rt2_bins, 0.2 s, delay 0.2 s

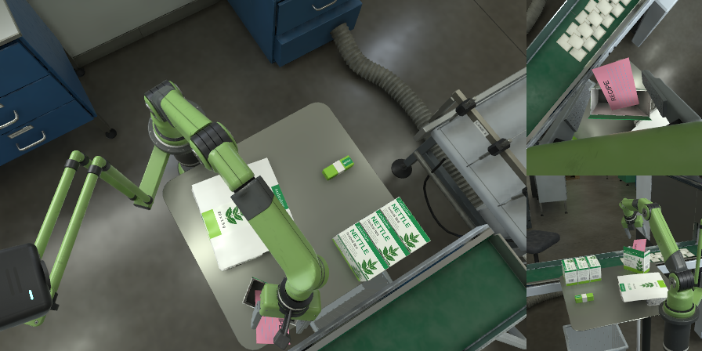R 392 -434 1046, -8 -46 -88, -98 -14 16, 88. Camera 344 -373 1910, -7 28 -96, 97 25 0

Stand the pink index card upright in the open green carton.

0 128 127 127 129 128 128 38
